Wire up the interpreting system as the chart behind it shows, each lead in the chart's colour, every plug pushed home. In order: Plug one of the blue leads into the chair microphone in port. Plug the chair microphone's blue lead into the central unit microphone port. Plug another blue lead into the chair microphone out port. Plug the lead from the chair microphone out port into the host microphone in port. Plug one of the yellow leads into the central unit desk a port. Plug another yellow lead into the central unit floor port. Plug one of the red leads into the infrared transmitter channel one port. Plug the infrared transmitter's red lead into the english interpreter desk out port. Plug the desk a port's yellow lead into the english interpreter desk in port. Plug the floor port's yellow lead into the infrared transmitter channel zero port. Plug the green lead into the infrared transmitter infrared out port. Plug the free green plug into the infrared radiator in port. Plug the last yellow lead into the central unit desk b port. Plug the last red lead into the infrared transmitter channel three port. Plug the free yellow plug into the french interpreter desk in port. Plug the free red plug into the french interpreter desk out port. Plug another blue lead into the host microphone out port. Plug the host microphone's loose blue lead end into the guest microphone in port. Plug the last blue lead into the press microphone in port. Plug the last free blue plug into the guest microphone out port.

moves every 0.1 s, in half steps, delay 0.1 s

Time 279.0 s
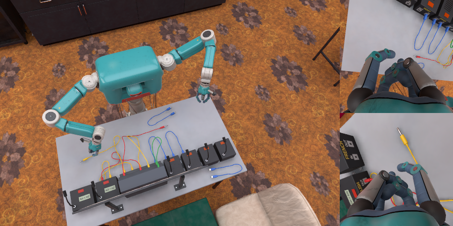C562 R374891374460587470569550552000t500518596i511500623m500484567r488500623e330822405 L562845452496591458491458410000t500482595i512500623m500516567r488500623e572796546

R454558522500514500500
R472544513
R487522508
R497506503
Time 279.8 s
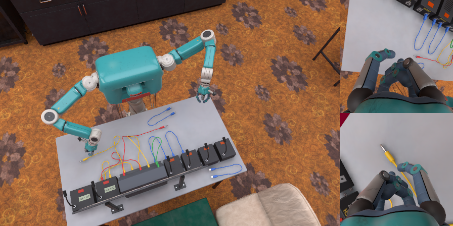C562 R365903378457587474574550545000t500518596i511500623m500484567r488500623e324827409 L562845452496591458491458410000t500482595i512500623m500516567r488500623e572796546

hold
hold
hold
R495512490
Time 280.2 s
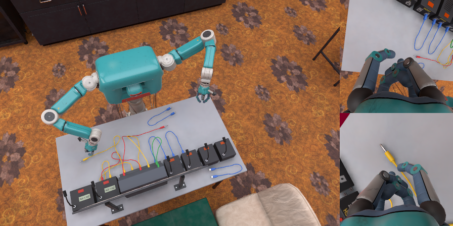C562 R365903378457587474574550545000t500518595i511500623m500484567r488500623e324827409 L562845452496591458491458410000t500482596i512500623m500516566r488500623e572796546

R488528479
R486540478500502500500
R488542481
R491536488
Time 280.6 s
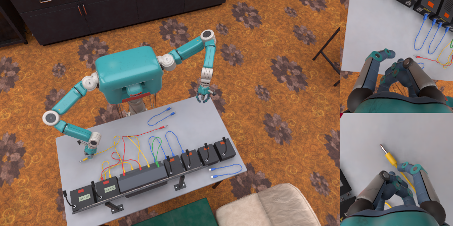C562 R363910374457587474574550545000t500518595i511500623m500484567r488500623e325829409 L562845452496591458491458410000t500482595i512500623m500516567r488500623e572796546

R497528497
R500516500
hold
hold
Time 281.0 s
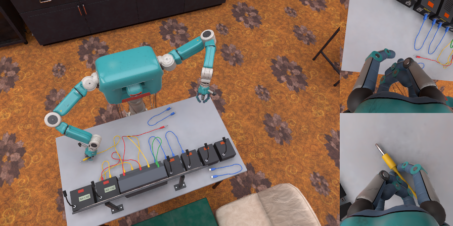C562 R363915373457586474574550544000t500518596i511500623m500484567r489500623e326833409 L562845452496591458491458410000t500482595i512500623m500516567r488500623e572796546

R499500502499500497500
R499500502497500497500
Rr499500501
Ri501500501
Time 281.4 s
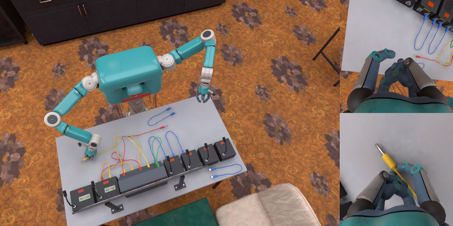C562 R363915373458587473575550544000t500518595i511500623m500484567r489500623e325833409 L562845452496591458491458410000t500482595i512500623m500516567r488500623e572796546

Rr498500501
Ri502500502
Ri492500498r508500498
Ri486500492r514500492
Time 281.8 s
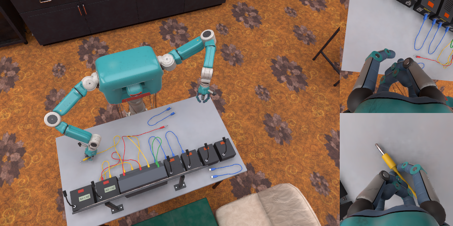C562 R363915373458587472575550544000t500518596i511500623m500484567r489500623e325833409 L563845452496591458491458410000t500482595i512500623m500516567r488500623e572796546

Ri487500492
Rr510500493
Ri491500494r509500494
hold
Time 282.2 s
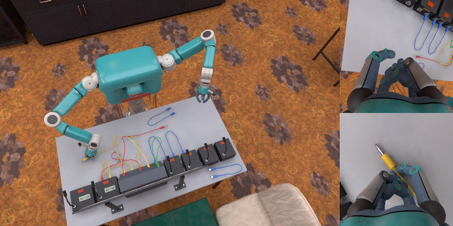C562 R363915373458587473575550544000t500518595i507500621m500484567r492500621e325833409 L562845452496591458491458410000t500482596i512500623m500516566r488500623e572796546

hold
Rr509500495
hold
hold
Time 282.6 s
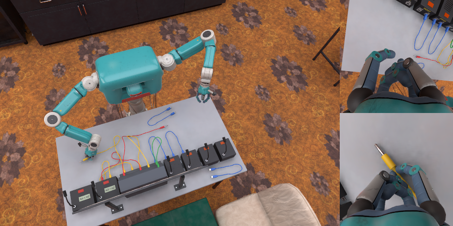C562 R363915373458587473575550544000t500518595i507500621m500484567r492500621e325833409 L562845452496591458491458410000t500482595i512500623m500516567r488500623e572796546

R511478504
R526456505500498500500
R533440503500482500500
R530434498500462500500e496458501
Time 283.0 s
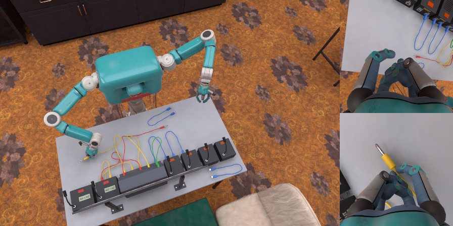C562 R366910373459587472574550545000t500518595i507500621m500484567r492500621e326832408 L562845452496591458491458410000t500482595i512500623m500516567r488500623e572796546

R514440484499444502500
R495450471499434502500
R478464460500428500500
R469474455500428500500
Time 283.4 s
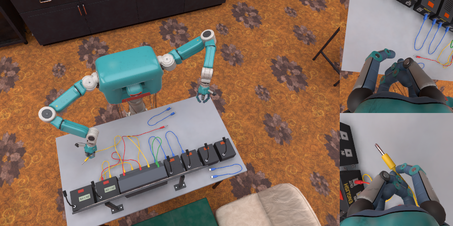C562 R368898368474586457548550572000t500518595i507500621m500484567r492500621e322822411 L563845452496591458491458410000t500482595i512500623m500516567r488500623e572796546

R465484454499428502500
R467494450499426502500
R471508450500426500500
R477520450500430500500e495492509
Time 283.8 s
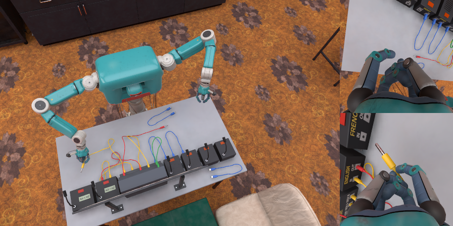C562 R362896358499586449503551586000t500518596i507500621m500484567r492500621e312815422 L562845452496591458491458410000t500482595i512500623m500516567r488500623e572796546

R490536450498444499500
R502548452498462499500
R506550464498480499500
R507538475
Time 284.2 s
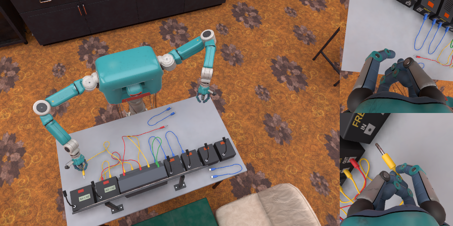C562 R361905347517586452472551581000t500518595i507500621m500484567r492500621e314816420 L563845452496591458491458410000t500482596i512500623m500516566r488500623e572796546

R503520491
R503502499499500502500
hold
hold
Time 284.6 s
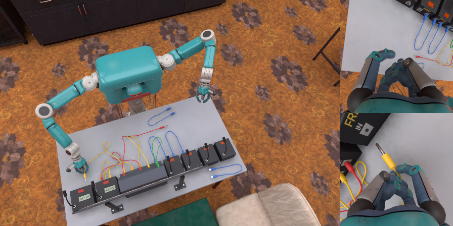C562 R361909345517586452471551581000t500518595i507500621m500484567r492500621e316820417 L562845452496591458491458410000t500482595i512500623m500516567r488500623e572796546

R503500484498498499500
R507502467498496499500
R509500463499496497500
R508498471
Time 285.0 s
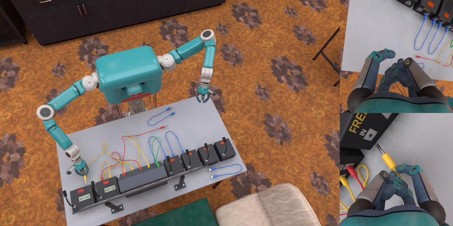C562 R363909340518585451470552580000t500518596i507500621m500484567r492500621e318822415 L562845452496591458491458410000t500482595i512500623m500516567r488500623e572796546

R505498487
hold
hold
hold
hold
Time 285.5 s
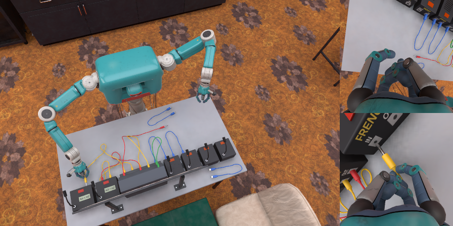C562 R364909337519585451470553580000t500518595i507500621m500484567r492500621e320823413 L562845452496591458491458410000t500482595i512500623m500516567r488500623e572796546

hold
R497498501
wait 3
R500496500499500502500
R501496498
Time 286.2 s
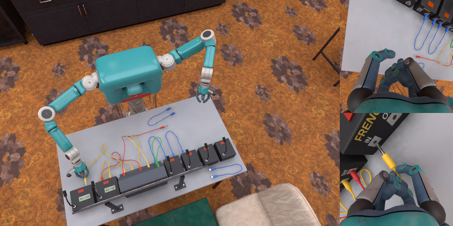C562 R363909337519585451470553580000t500518595i507500621m500484567r492500621e320823413 L562845452496591458491458410000t500482596i512500623m500516566r488500623e572796546

R504496495
R505498493
R505498493
R503496492
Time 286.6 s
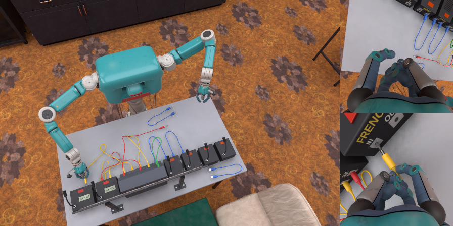C562 R364909336519585451469552579000t500518595i507500621m500484567r492500621e320823412 L562845452496591458491458410000t500482595i512500623m500516567r488500623e572796546

R501496492
R502496494
hold
R501498498
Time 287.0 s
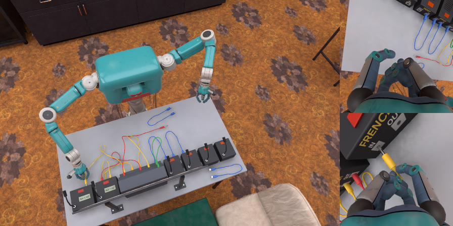C562 R364909334519585451469552579000t500518596i507500621m500484567r492500621e321824412 L562845452496591458491458410000t500482595i512500623m500516567r488500623e572796546

R500498500e503494497
hold
hold
hold
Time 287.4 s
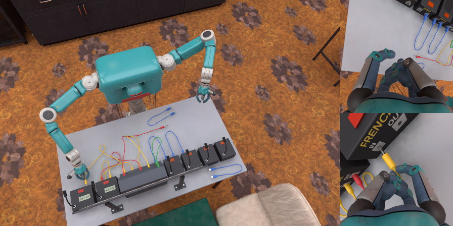C562 R364909334519585451469553579000t500518595i507500621m500484567r492500621e322823411 L563845452496591458491458410000t500482595i512500623m500516567r488500623e572796546

R503498492
R507498481
R509496475
R509494474
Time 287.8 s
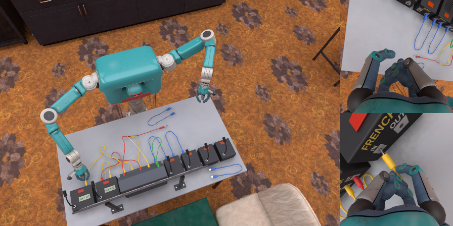C562 R365910332518585451469552580000t500518595i507500621m500484567r492500621e323824410 L562845452496591458491458410000t500482595i512500623m500516567r488500623e572796546

R510496476
R511492474
R512494472
R512496472
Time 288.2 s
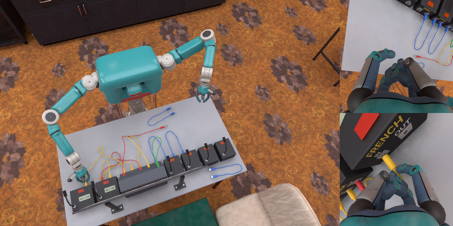C562 R366910329518586452469552580000t500518596i507500621m500484567r493500621e326825408 L562845452496591458491458410000t500482596i512500623m500516566r488500623e572796546

R511494474
R511494474
R511494474
hold
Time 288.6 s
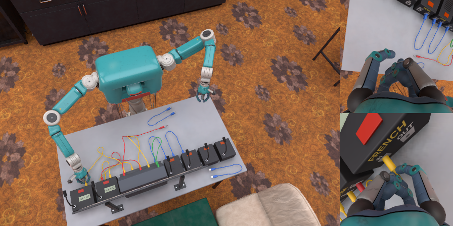C562 R366910328518586452469551580000t500518595i507500620m500484567r492500621e327826407 L562845453496591458491457410000t500482595i512500623m500516567r488500623e572796546

R510492482
R508492490
R505494498
R501494503
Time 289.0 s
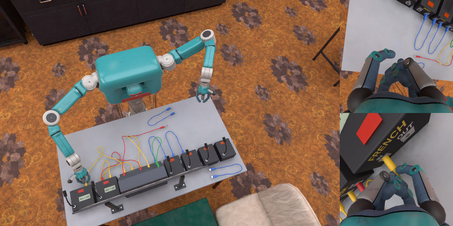C562 R366910328518586452469552580000t500518595i507500620m500484567r492500621e327826407 L562845452496591458491458410000t500482595i512500623m500516567r488500623e572796546

R501496503
Ri491500495
hold
R500496500
Ri505500500r495500500
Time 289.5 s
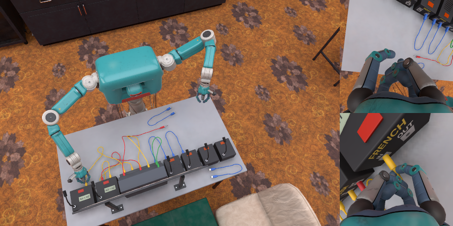C562 R366909329518585451469552579000t500518596i507500620m500484567r492500621e326825408 L562845452496591458491458410000t500482595i512500623m500516567r488500623e572796546

Ri507500500r493500500
hold
Ri506500500r494500500
Ri501500501r499500501
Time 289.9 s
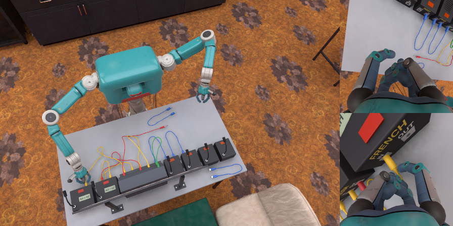C562 R366909328519585451469553579000t500518595i513500620m500484567r487500621e326825408 L563845452496591458491458410000t500482595i512500623m500516567r488500623e572796546

Ri498500502r502500502
Ri496500501r504500501
Ri497500501r503500501
Ri499500501
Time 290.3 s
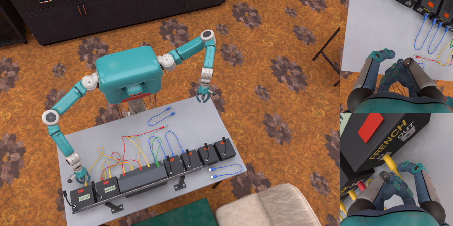C562 R366909328519585451469553579000t500518595i512500622m500484567r487500623e326825408 L562845452496591458491458410000t500482595i512500623m500516567r488500623e572796546

hold
hold
R497472509
R495446521500498500500
R502422537500496500500
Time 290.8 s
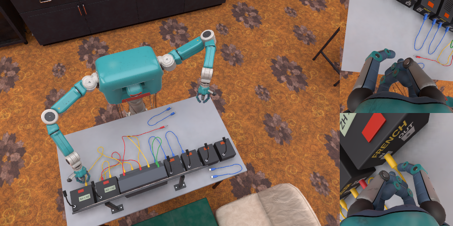C562 R366906330519585451469553579000t500518596i512500623m500484567r488500623e325824409 L563845451496591458491458410000t500482595i512500623m500516567r488500623e572796546

R518414553500492500500
R546430567500480500500e474450531
R573454576502470501500
R589476578502464501500
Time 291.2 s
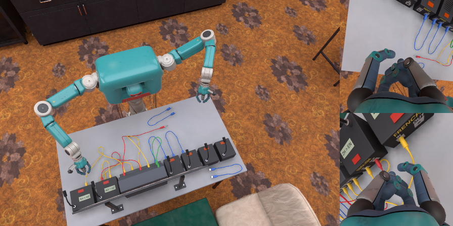C562 R373891342524585453461553575000t500518595i512500623m500484567r488500623e318813416 L562845452496591458491458410000t500482596i512500623m500516566r488500623e572796546

R596488576502460501500
R598494577502456501500
R600494577501456498500
R599496575501456498500e528502474
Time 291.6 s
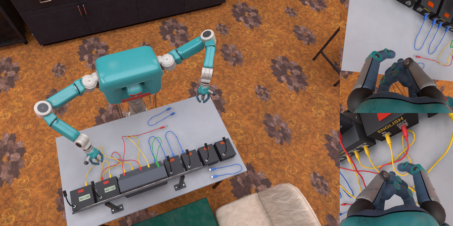C562 R394888359536586463439551561000t500518596i512500623m500484567r488500623e319812415 L562845452496591458491458410000t500482595i512500623m500516567r488500623e572796546

R599496575500456500500
R598494577502458501500
R598494577502458501500
R599494575500458500500
